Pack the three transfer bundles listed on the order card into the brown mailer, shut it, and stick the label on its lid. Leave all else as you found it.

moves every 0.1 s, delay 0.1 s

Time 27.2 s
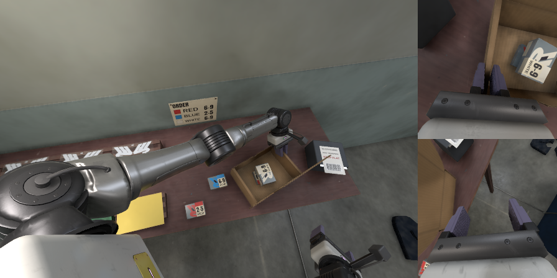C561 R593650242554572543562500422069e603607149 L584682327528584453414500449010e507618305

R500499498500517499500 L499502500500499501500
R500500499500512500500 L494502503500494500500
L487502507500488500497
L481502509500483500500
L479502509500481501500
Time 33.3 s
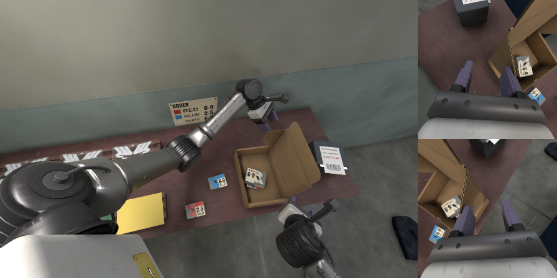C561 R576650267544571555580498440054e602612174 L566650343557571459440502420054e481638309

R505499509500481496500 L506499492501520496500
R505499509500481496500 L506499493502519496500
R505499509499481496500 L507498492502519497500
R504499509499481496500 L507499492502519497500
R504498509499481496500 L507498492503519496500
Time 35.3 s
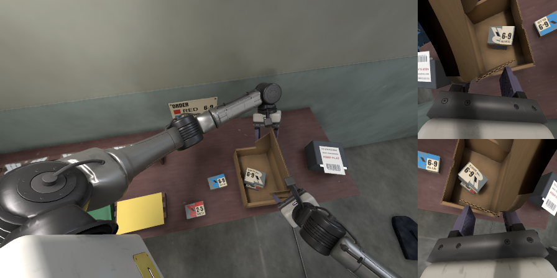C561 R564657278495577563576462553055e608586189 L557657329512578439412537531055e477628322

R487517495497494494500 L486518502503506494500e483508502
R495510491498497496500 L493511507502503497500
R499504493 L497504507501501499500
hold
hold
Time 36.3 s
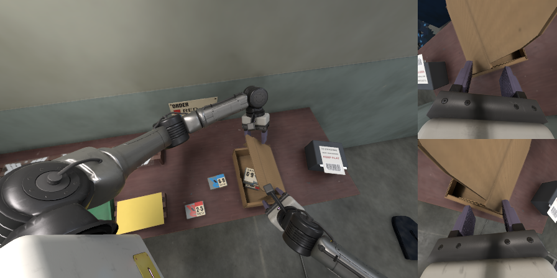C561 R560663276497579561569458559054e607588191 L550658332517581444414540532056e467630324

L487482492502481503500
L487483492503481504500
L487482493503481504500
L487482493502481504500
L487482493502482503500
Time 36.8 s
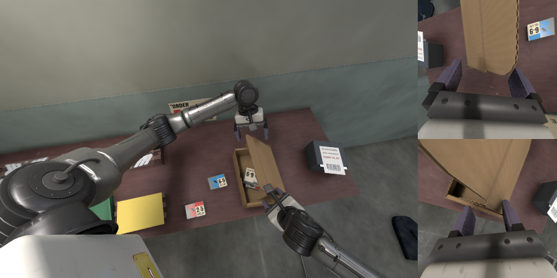C561 R560663276497579561569458559054e607588191 L544648329528585456406533503092e455634324

L487483493502482503500
L487482493503481504500
L488483492503481504500
L490483492503482504500e488493508
L493485490502482504500e490490510
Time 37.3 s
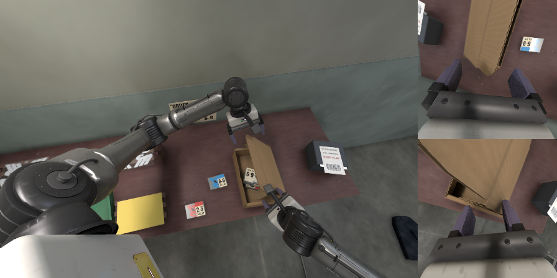C561 R560663276497579561569458559055e607588191 L537639325536589472408528473092e448634325

L497487490502481504500
L501488488502481503500e503494505
L505490486502482504500e507491507
L507491486503482504500e514494504
L511493485503481504500
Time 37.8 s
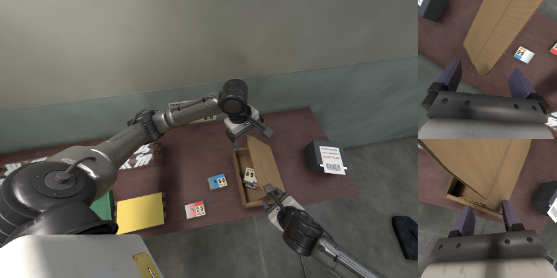C561 R560663276497579561569458559054e607588191 L537632319536593488420524445092e450630329

L514494483503481503500
L515494483503481503500
L514494484502482503500
L509496490501489502500
hold
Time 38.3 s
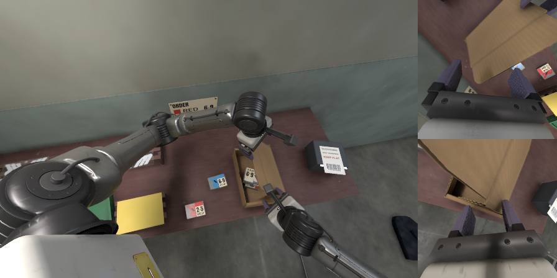C561 R560662276497579561569458559054e607588192 L544629310532595503441523423092e464631325

hold
L499500500
L500501500500500501500
L502508500
R501500500 L505515501500500501500
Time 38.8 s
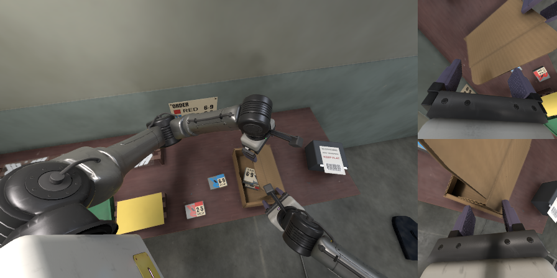C561 R560662276497579561569458559054e607588191 L545630310531595504442522422092e464631324

R510497497 L503513501500500500500
R522493495500501501500 L501504500500500498500
R535487494500505503500 L500501500501500496500
R542484498500510505500 L500501500501500496500
R539494514500514507500 L499501499501500496500
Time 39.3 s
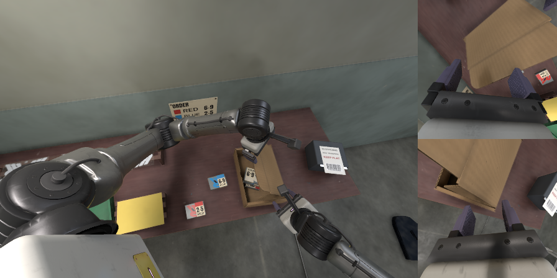C561 R572658274498579561574461554054e610581185 L545633311534594505442525422092e462633324

R534507533500515507500 L500500500501500496500
R528516544500516508500 L499500501501500496500
R524520546501516508500e488519533 L499500501501500496500
R517526545501516507500e484528534 L498501500501500495500
R510531543500515507500e480532536 L497503500501500494500
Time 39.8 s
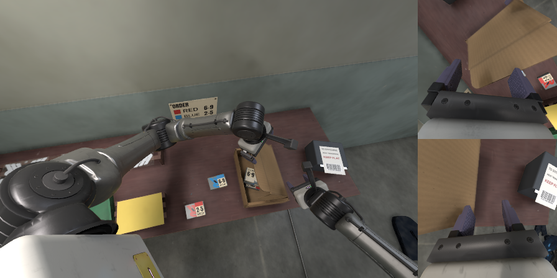C561 R587666294504579561591472531054e605587199 L545633310541591506444530422092e458634323

R502531541500513506500e477531536 L494507499501500491500
R497527535501511505500e477527533 L491511499502500487500
R493518524e482518523 L489518498504502486500
R492510513500502501500 L490523497505505488500
R491507505 L495528495508510492500
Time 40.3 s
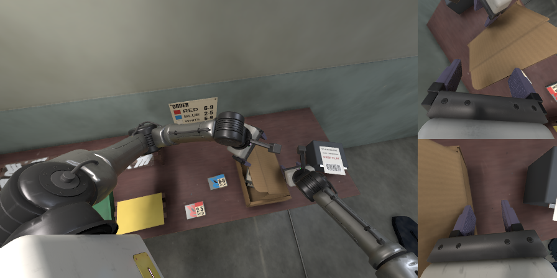C561 R587676309507579560596479516051e596597212 L540639310558581508448543426092e442639320

L500532495510512496500
L506534497510512499500e491503498
L508533498509511502500e500502499
L508534499505507505500e506503497
L506535499501501507500e508506493
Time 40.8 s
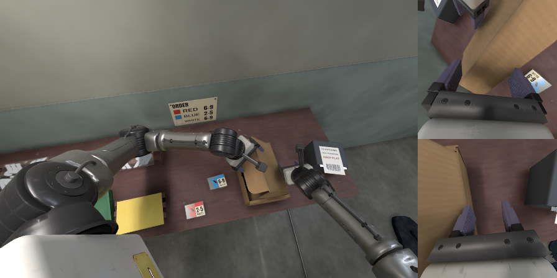C561 R586676310507580560596479517053e595597213 L542655308558581507435551444092e438640319

L504536501496495507500e507509490
L502536502493490506500e506511487
L500531501494492504500
L498524501
L497515502502503500500
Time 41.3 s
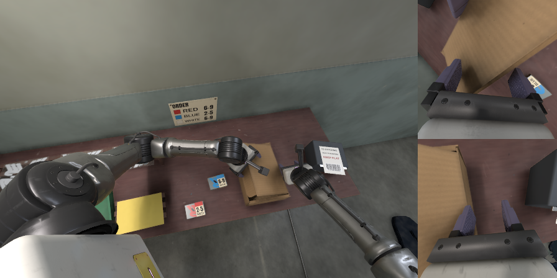C561 R586676310507579560596479516053e595597213 L543669309550586506436542436094e440644314

L494513503505507501500
L493513503505510503500
L493512503505510504500
L493512503504510504500
L495506503504509502500
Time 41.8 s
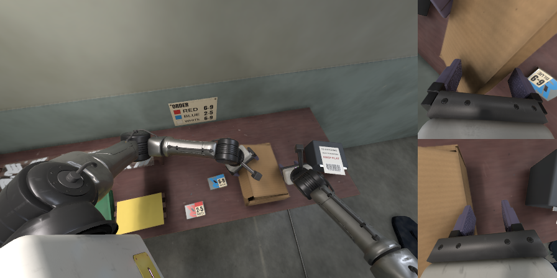C561 R586677310507579560596479516053e595598213 L541673310550586507426547453092e437642317

L496511501501503501500
L497518498497496500500
L498522496496494499500e497507492
L499520497497495499500
L499516499
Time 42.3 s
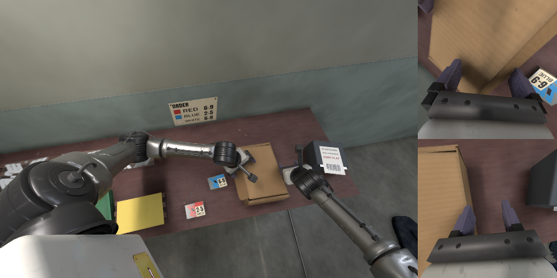C561 R586677310507579561597479516053e595598213 L540680310551586507427547451094e435643315

L499515499499499501500
L499516499
hold
L499515499
hold
L499514499499499503500
R497502499500500500500 L501509498501501504500
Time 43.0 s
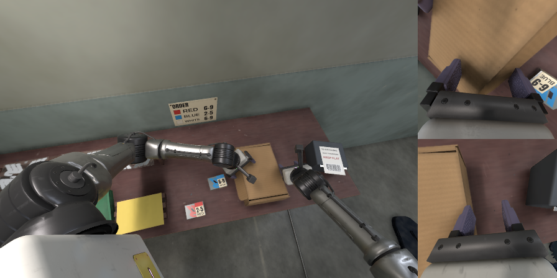C561 R586677310507579561597479516053e595598213 L539681310552585508427549452094e434644314

R497501499 L503504498503504504500
R498501500 L506499497502504503500
R498500500 L507495497500502501500
L507491499499498500500
L506488503498495499500
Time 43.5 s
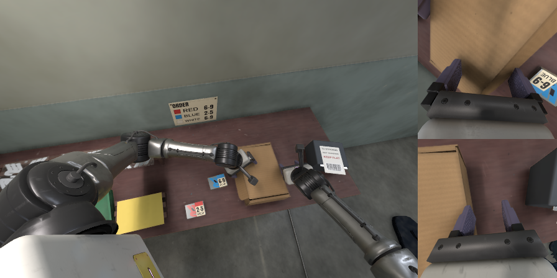C561 R587676310507579561597479516053e595598213 L541679310549587508424547456093e437643316

L505484504496492499500
L505481504495491498500
L505479505494490498500
L505478505494489498500e507498502
L507476505495489498500
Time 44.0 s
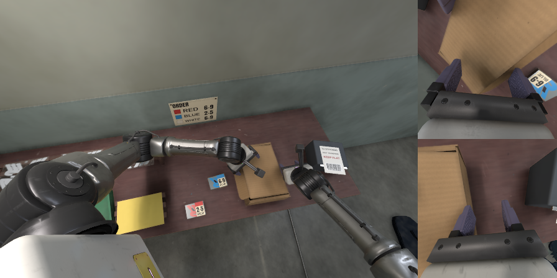C561 R587677310508579561596479516053e595598213 L542670312548587508432543441093e440643316

L509478505495489498500
L508486503
hold
hold
hold
L505494501
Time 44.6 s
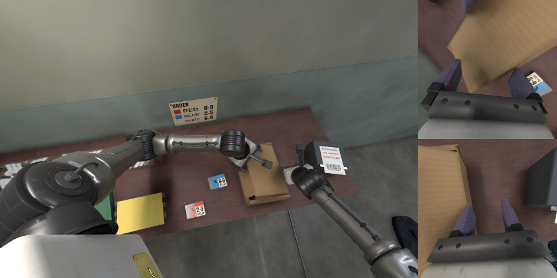C561 R587677310508579560596478515052e595598213 L544664313548587508437540433093e442643316

L508488501
L511485502
L512487502
L512490502
L511492502
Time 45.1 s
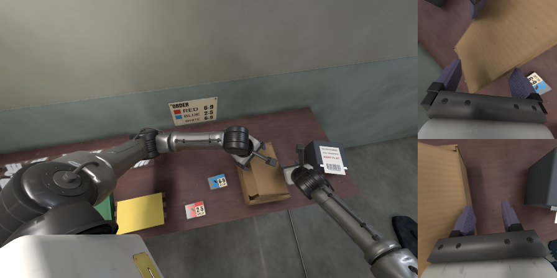C561 R587677310508579560596478515052e595598213 L547658313548587507437540433093e447641318

L509495502
hold
L503501501501498498500
hold
hold
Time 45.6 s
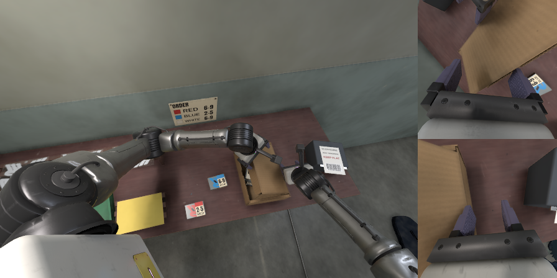C561 R587676310508579560596478516052e595598213 L549657314548587507437540433093e449641318

L500508500
L496515500
L493519499
L493519499e487504496
L491519499e485503497
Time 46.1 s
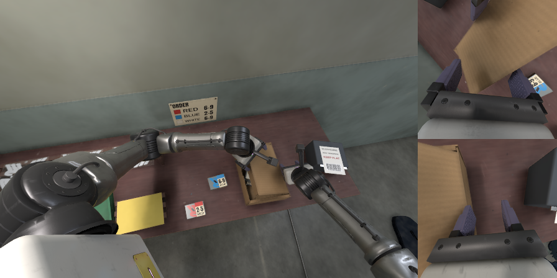C561 R587676310508579560596479516052e595598213 L546662313548587507438540433093e444643316

L488519498
L486521498
L486523498
L488525498
L492524499
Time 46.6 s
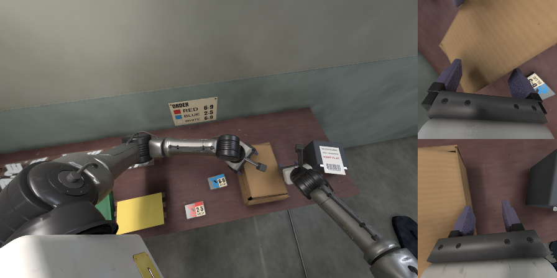C561 R586676310507579561597479516054e595598213 L540673312549587509439541433092e436645313

L496521499
L498518499
L499515500
L500512500e499500499
hold
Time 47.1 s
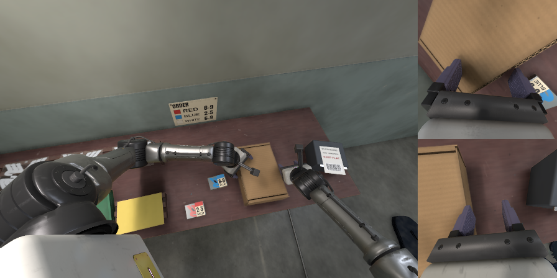C561 R586677310507579561597479516054e595598213 L539682312550586509439542433092e434646311

L499505500
hold
hold
R504490501 L496488500497500502500
R507479501500501500472 L495473502496500502460
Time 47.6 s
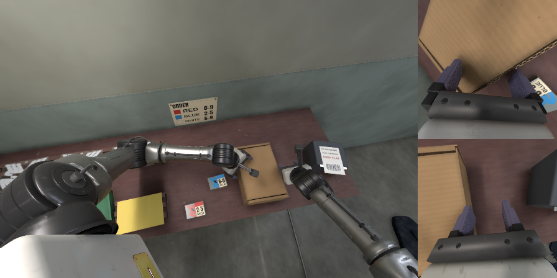C561 R586676310507579561597479516054e596597213 L538681312550586509439542433092e433646311

R509472499501504503500 L500466510492500502460
R508476496502507507500 L506472515488499502460
R509485494502510510500 L509482514489499502460
R511494494503513512500 L509490509491500502460
R513500494503514513500 L509495505493500502460
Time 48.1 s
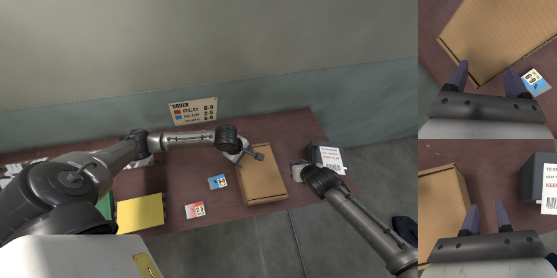C561 R591666308505578562600492502026e600593208 L540669317547588495438529427061e438642317

R516502495503514514500 L508496504495500501460
R517503496503514514500 L509496504496500500460
R517503495503514513500 L508497504495500501460e509496505
R516503495503514513500 L508497504495500501466
R516503495503514513500 L508497504495500501500
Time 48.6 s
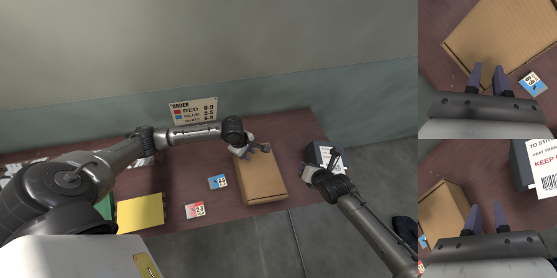C561 R599667306503576565596517477026e601597202 L544667320545588487438521424016e443640319

R517502496503514513500 L509498504496500501500
R517503496503514513500 L509497504496500501500
R517503496503514513500 L509497504495500501500
R517503495503514513500 L508497504495500501500
R517503495504514513500 L508498504495500501500
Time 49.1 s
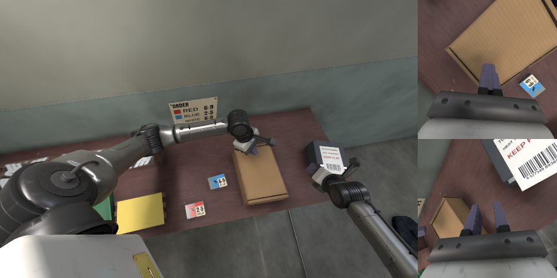C561 R608668304502573568580540455026e602601198 L549666322544588480438513423000e449639320

R517502495504514513500 L508497504495500501500
R516503495503514513500 L509496504495499501500
R517502496503514512500 L509497504496499501500
R517503496503514512500 L508497504496500501500
R517503495503514513500 L508497504495500500500
